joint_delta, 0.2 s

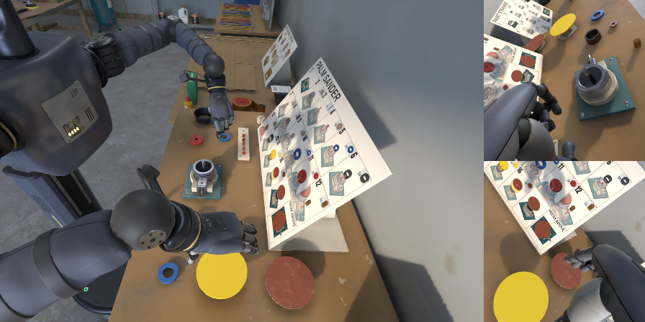R joints 95 59 -87 103 -90 60 -172, 564 -218 196, 0 0 -100, 79 61 0, 96, tips 15 -12 123, 21 106 124, 4 106 125, -13 107 122, -28 104 102. L joints 96 76 -101 123 101 -49 -17, 426 226 119, -3 -3 -100, -50 86 -1, 25, tips 16 -20 107, 16 -76 108, 6 -43 74, -10 -40 66, -22 -39 60. Torso joints 684. Base. Camera 624 -430 656, -10 70 -70, 98 20 6

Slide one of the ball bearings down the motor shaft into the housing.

R500500500500500500501500t500500500 L467573509452563483348488t501486496i501508499m500500497r500500498l501500498 B500500500
